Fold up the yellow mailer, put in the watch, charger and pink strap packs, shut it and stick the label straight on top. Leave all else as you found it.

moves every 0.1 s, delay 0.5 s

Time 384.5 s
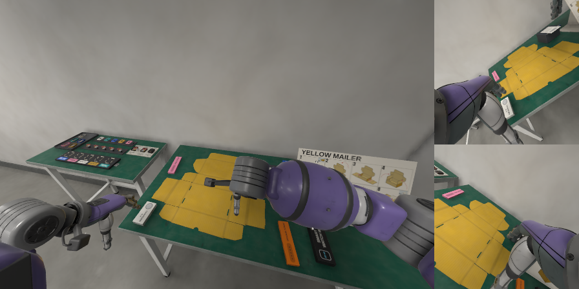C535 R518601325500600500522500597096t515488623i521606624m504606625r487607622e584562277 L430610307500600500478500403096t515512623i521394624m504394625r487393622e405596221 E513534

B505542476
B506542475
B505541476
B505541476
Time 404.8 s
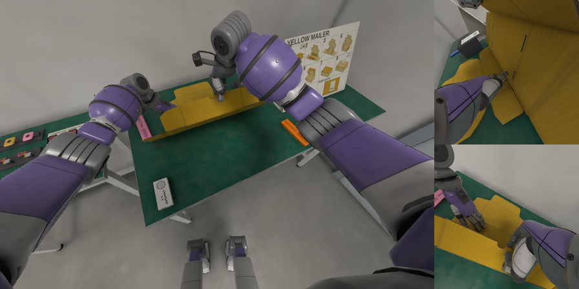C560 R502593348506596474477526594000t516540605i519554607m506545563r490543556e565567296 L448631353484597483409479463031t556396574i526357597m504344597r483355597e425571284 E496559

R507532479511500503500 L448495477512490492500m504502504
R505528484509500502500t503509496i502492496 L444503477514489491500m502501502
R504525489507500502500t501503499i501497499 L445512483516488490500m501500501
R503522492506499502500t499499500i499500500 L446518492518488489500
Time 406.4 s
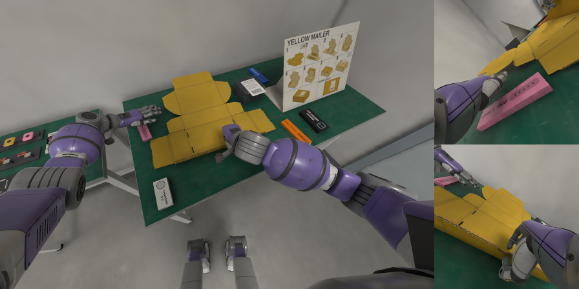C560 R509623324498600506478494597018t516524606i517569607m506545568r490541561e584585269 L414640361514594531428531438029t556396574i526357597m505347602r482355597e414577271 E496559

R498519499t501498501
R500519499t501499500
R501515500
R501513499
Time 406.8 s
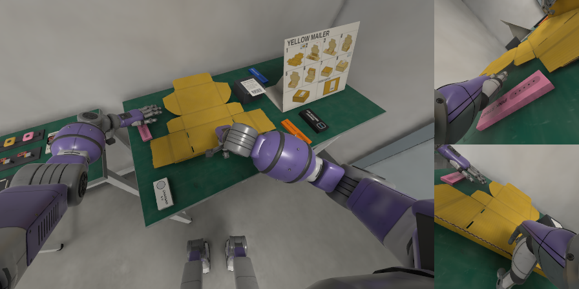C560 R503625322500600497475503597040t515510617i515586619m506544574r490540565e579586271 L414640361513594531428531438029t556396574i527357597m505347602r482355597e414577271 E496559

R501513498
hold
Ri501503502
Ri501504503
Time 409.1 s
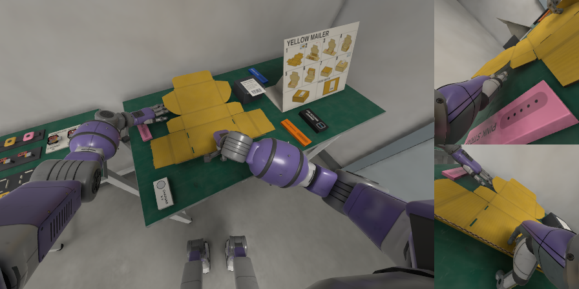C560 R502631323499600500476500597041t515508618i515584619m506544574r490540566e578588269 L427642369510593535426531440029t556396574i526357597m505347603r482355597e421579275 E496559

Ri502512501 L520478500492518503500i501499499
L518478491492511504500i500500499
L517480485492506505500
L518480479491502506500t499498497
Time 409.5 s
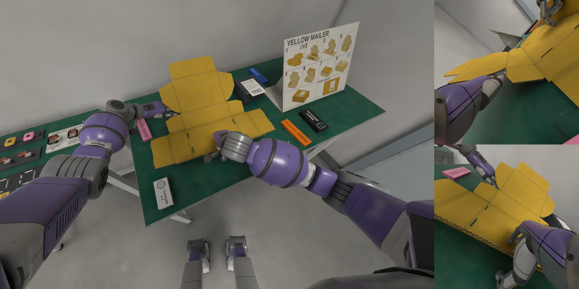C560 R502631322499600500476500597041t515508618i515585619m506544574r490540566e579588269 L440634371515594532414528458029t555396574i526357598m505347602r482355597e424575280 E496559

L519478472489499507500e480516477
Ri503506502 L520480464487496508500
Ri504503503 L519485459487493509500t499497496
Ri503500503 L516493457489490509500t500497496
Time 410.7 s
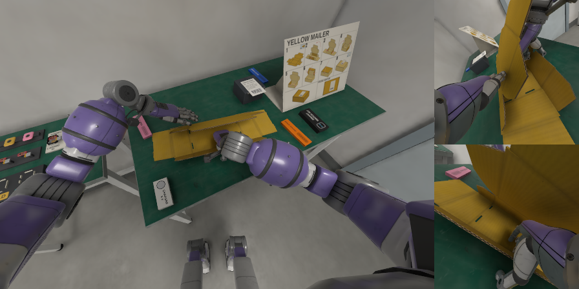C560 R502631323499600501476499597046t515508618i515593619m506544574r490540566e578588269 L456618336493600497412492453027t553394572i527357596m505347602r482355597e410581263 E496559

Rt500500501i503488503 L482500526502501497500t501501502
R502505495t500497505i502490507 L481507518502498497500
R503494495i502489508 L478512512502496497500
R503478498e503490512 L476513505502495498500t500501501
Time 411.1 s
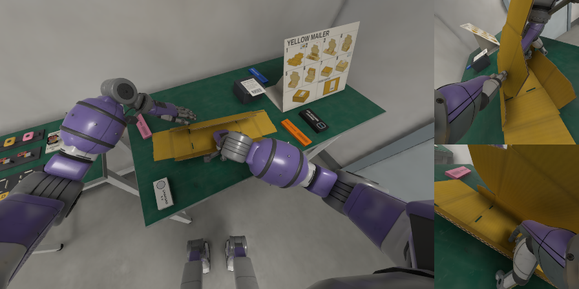C560 R502631323499600500476499597045t515508618i515592619m506544574r490540566e578588269 L452616344495600497411494455030t558396573i527357596m505347602r482355597e412578267 E496559

R504460501497499499500i501489502 L475511502501495499500t500500501
R504452513498493500500i499502498 L472506499500495501500
R505462526498484499500i498507497 L470502496497494504500
R506475543499476499500i498508498 L463496492495490508500t501500499
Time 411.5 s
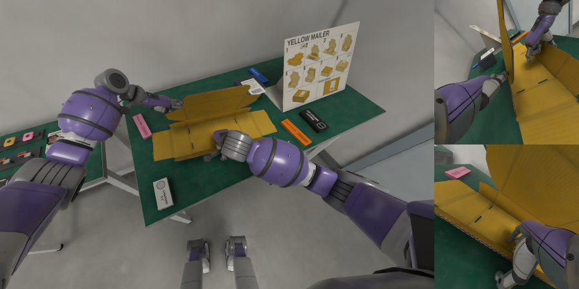C560 R503630322500600499476501597047t515505622i516591624m506544574r490540566e579587269 L445618351499600498412498453030t557397574i527357596m505347602r482355597e413576271 E496559

R506490552499470500500i499505499 L457492489492487510500t499499499
R505511547500474501500t499500500 L453489486491485511500
R503534529500484501500 L456489487491486511500t498499500
R502548513500492500500 L478489484493485509500
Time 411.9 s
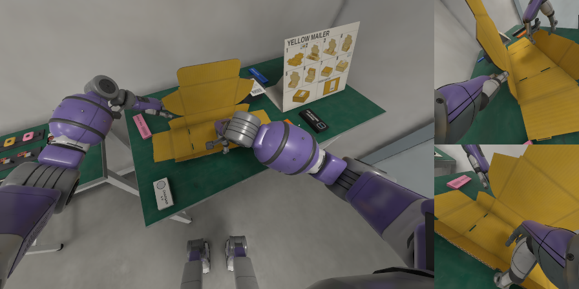C560 R504614327501600496466504594044t515505623i516584625m506544574r490540566e581580277 L434621350498600498416497447030t557397575i527357596m505347602r482355597e409575269 E496559

R500546504t501500500 L510488481496483504500
R500537500 L535487476498480502500t501501500
R500525499 L543485474499478501500
R500515499 L540486475499479500500t499500500
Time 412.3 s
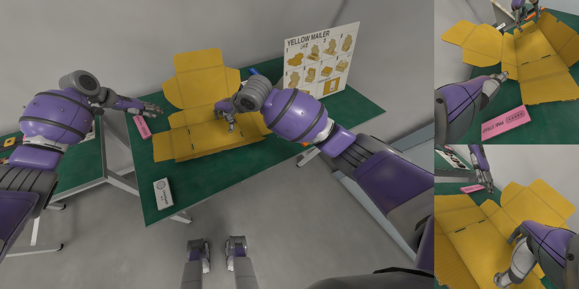C560 R507619345503600495436505576046t514505623i515589624m506544574r490540566e581574284 L413616344484597483431476431029t556396574i527357596m505347602r482355597e402570265 E496559

L532490480499483499500t499500500
R502514497i501503500 L519494490499490499500
Ri501504501 L509498497
L502500500499499500500
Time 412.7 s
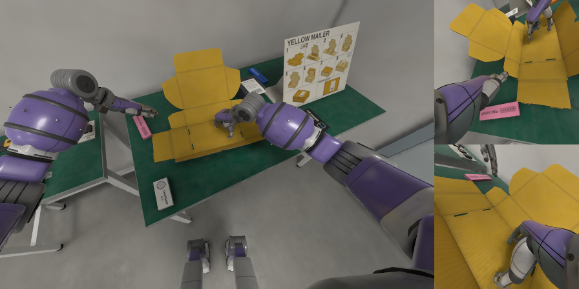C560 R506630346501600498434503575045t515505623i515586623m506544574r490540566e578578282 L427610334486596477454473415030t556397574i527357596m505347602r482355597e399573259 E496559

Rt499499500i501505501
Ri501506501
Ri501507501 L500501502t505502502i499502503m500502502
Lt521521513i496511511m499527519r500511510
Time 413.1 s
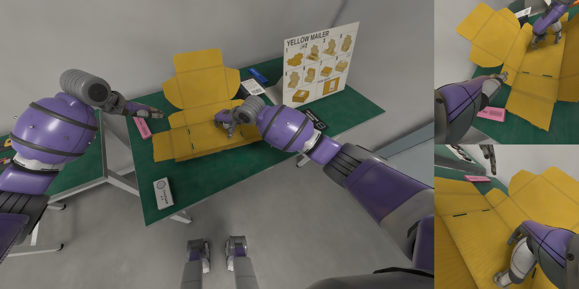C560 R506631347500600499435501576045t515505623i515586623m506544574r490540566e579578281 L434608330490596475465473410030t555396574i527357596m505347602r482355597e400576257 E496559

Ri501508501 Lt521550532i492520518m499573520r502550523
Lt496578545i490527521m501600485r506591503
Ri501508501 Lt452591538i493526516m502577455r507589464
Rt501500500i501509500 Lt445565521i497519510m503536456r505552448
Lt456540503m501507480
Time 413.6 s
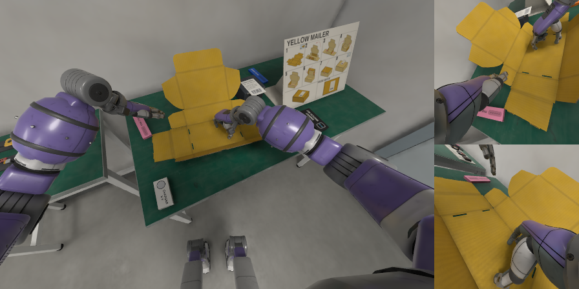C560 R506630347500600499435501576046t515504623i515586623m506544574r490540566e579578281 L434608330490596474466472410030t558398575i526358598m505349604r482355598e400576257 E496559

Ri501510500 Lt481517497m500502493
Ri501510500 Lt491504499m500500496r500500496
Ri501511500 L500504512502501496500t496495500i499506502
L501510527506503489500t498495501i499510502
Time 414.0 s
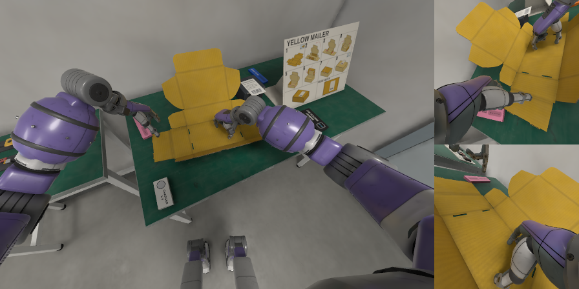C560 R506630347500600499435500576046t514504623i515586624m506544574r490540566e579578281 L434608330490596474465472410050t547486625i516388621m505453588r489455590e400576257 E496559

R501513498i501511500 L501516541509506483500t499495500i499505501
L501519549510507481500t500497500i500504500
Ri501512500 L503525547510506483500t500496501i500502501m500500499r500500499
L506534537507504487500t500489501i500511502m500500497r500500497
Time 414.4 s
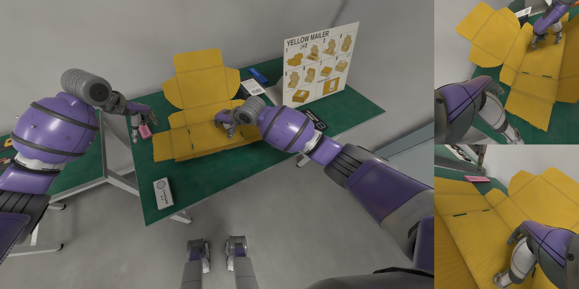C560 R506630346500600499435500576046t515504623i515587624m506544574r490540566e579578281 L434608330490596474465473410069t516509624i516395624m506456575r490460567e400576257 E496559

L511538524504502493500t500497500i500503500m500500499r500500499
Ri501513499 L516535514t500491500i500509500m500500498r500500498
L516522500t501485500i501514500m500500497r500500497
L508504485501499500500t500506499i500494499m500500502r500500501
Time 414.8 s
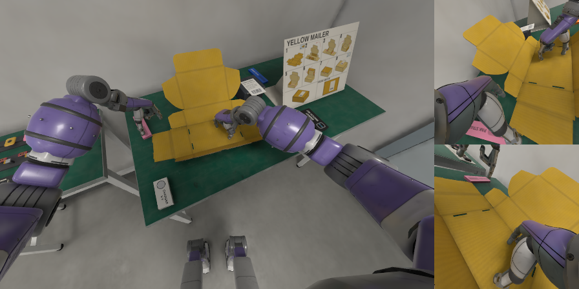C560 R506630346500600499435500576046t515504623i515587624m506544574r490540566e579578281 L435614347511598485454492412058t515503625i515403626m506456575r490460567e407578263 E496559

Ri501513499 L508487474503498502500
Ri501514499 L517478469504495504500i500484498m500500503r500500503
L532475473503494510500i501492498
Ri500514498 L546477483499494516500t500502500i501495499
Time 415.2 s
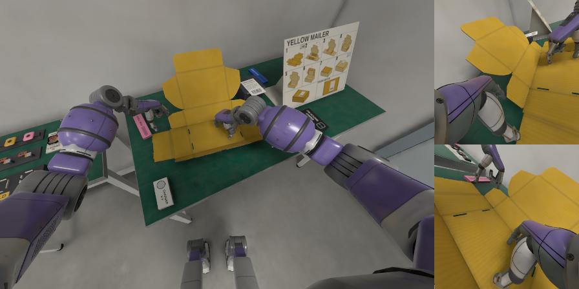C560 R506630346500600499435500576046t515504623i515587624m506544574r490540566e579578281 L441628355520597490451501413046t515494625i515412627m506456572r490459564e415581267 E496559

Ri500514498 L553484499498496516500
Ri500514498 L551496515498497510500i501499499
L541505522499499504500
Rt497501500i500514499 L528510523i501500500
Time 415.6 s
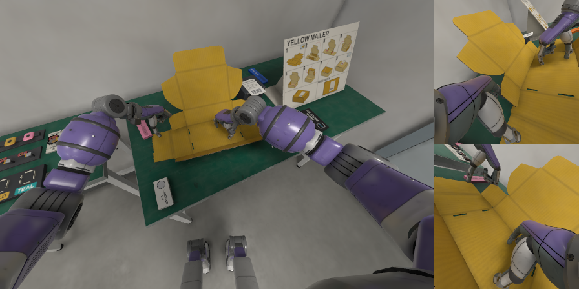C560 R506630347500600499435501576046t515504623i515588624m506544574r490540566e579578281 L448621343513599495457501410058t515502624i514402625m506456574r490460566e410585255 E496559

L511504514
Rt497501500 L500493501
Rt501500500 L490480491i500501500
L486471486
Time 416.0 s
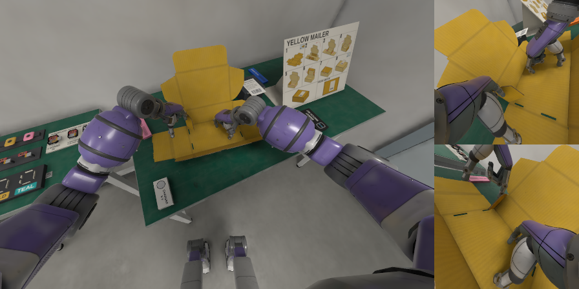C560 R506630346500600499435501576047t515504623i515588623m506544574r490540566e579578281 L468618346498600493462493408058t515503624i515402624m506456574r490460566e422587265 E496559

Rt502499500i500515499 L485466487
L485464490i500501500
L488476485500504501500
Ri501514499 L492493472501511503500
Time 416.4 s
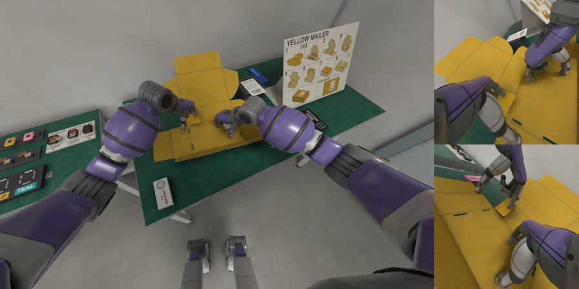C560 R506630346500600499434501576046t513505623i515589623m506544574r490540566e579578281 L470616348498600494461493408058t515502624i515402625m506456574r490460566e423586267 E496559

L494507457501517505500
Ri501513499 L494511449502521506500
L494512445502523506500
L494512444503523506500
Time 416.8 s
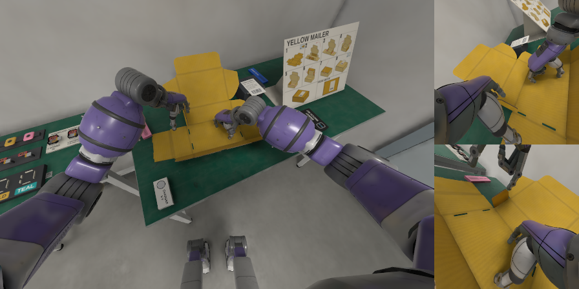C560 R506630346500600499434501576047t515504623i515590623m506544574r490540566e579578281 L464602342498600494461494408058t515503624i515404625m506456574r490460566e417583266 E496559

Ri500512500 L494512443503523506500
L494513443502523506500
Ri501512499 L496520453501520505500
Ri501512498 L500532469501515504500
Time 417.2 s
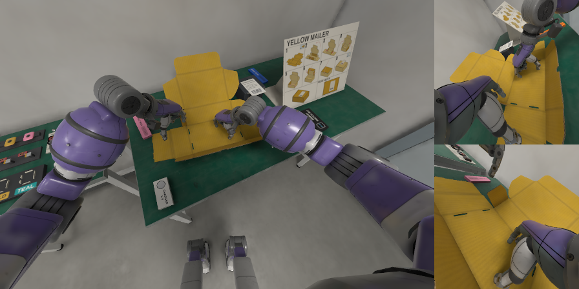C560 R506630346500600499434501576048t515504623i515590623m506544574r490540566e579578281 L461604324489599500440493420058t515503624i515404625m506456574r490460566e405583252 E496559

Ri501511498 L500540487501509502500e501504478
L498542502e507509487
L493530513
L486512520
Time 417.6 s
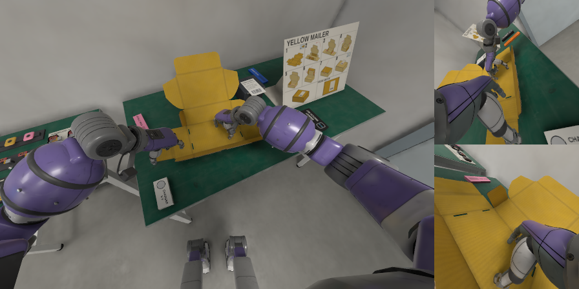C560 R506630346500600499434500576047t515504623i515590625m506544574r490540566e579578281 L459609300482598509418490443058t515503624i515404625m506456574r490460566e393577235 E496559

Ri501510499 L487494528501498498500
L494484536502496495500
L510481539503495493500
L527482539503495494500
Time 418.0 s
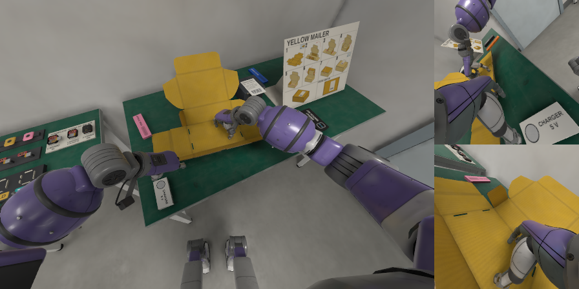C560 R506630346500600499435500576048t515504623i515590624m506544574r490540566e579578281 L458625296480597512413488452058t515503624i515404625m506456574r490460566e394579228 E496559

L542492528502496496500i499498500
Ri501509500 L549503515501497498500
Rt498500500 L544511504i497486499
Ri501504500 L531513498i497487498
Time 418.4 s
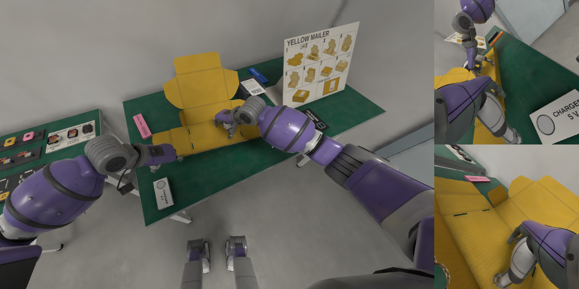C560 R506630346500600499435501576048t515504623i515590623m506544574r490540566e579578281 L455621307484598514414493449057t515503624i516405625m506456574r490460566e395579236 E496559

Ri501503500 L514506497i497492498
Ri501502501 L497493501
Rt498500500 L485478507
Ri502501501 L477468510
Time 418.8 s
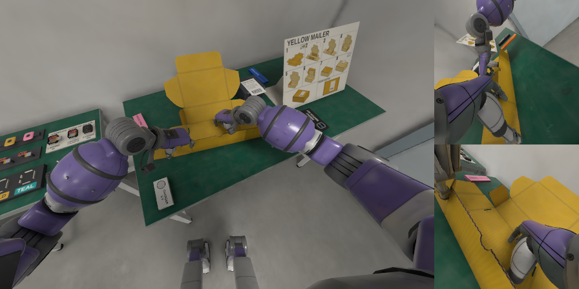C560 R506630346500600499435501576049t515504623i515594623m506544574r490540566e579578281 L474619316488598515416498445056t515503624i516407626m506456574r490460566e409589245 E496559

Rt500501500i502500500 L476462508i499500500
Ri502500500 L479461504i499502500
Rt500501500i502499501 L486471502i501504501
Ri502498501 L493487501
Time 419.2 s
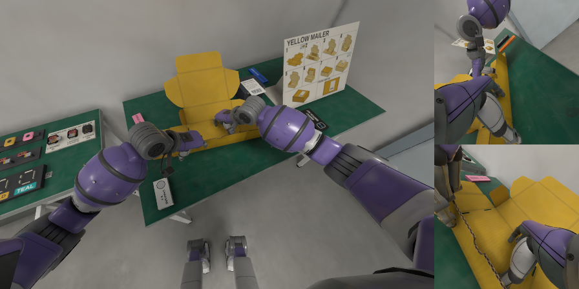C560 R506630346500600499435501576049t514504623i514593623m506544574r490540566e579578281 L476619315488598515416498445060t515503624i514400625m506456574r490460566e410589247 E496559

Ri502497501 Li501502501
Ri502497501
Ri502496501 L500501501
hold
